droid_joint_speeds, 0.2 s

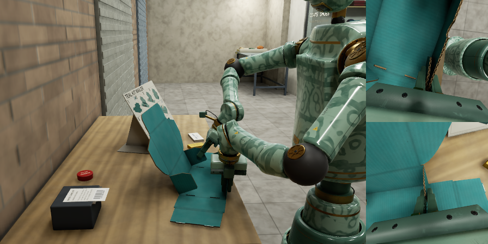R joints 82 30 -115 111 53 -85 132, 475 -127 61, 55 -4 -83, -8 -100 0, 5. L joints 47 33 -71 106 82 -92 1, 388 85 27, 1 -25 -97, -100 1 -1, 8. Torso joints 349. Base. Camera 476 1043 525, 6 -96 -27, -100 -6 0

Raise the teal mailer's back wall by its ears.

[0.00, 0.00, 0.00, 0.00, 0.00, 0.00, 0.00, 0.94, 0.00, 0.00, 0.00, 0.00, 0.00, 0.00, 0.00, 1.00, 0.000, 0.000, 0.000, 0.00]
